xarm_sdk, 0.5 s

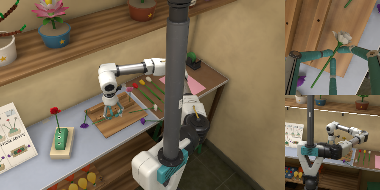R 525 -121 79, 10 -12 -99, -96 25 -13, 15, tips 0 -5 197, 15 10 199, -15 10 200. Base. Camera -251 414 1152, 51 -50 -70, -66 -75 5
arm.set_servo_cartesian([524.6, -120.9, 78.5, -172.4, -5.4, -105.3])
arm.set_gripper_position(73)
arm.move_thumb(0.0, -5.1, 197.3)
arm.move_index(15.5, 10.2, 199.4)
arm.move_middle(-15.0, 10.0, 199.8)
base.move(0.0, 0.0, 0.0)

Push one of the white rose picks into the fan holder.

arm.set_servo_cartesian([505.2, -54.1, 131.0, -165.9, -2.0, -67.0])
arm.set_gripper_position(56)
arm.move_thumb(0.0, -1.4, 195.6)
arm.move_index(15.4, 8.8, 199.8)
arm.move_middle(-14.8, 8.0, 199.4)
base.move(0.1, 0.1, 0.0)
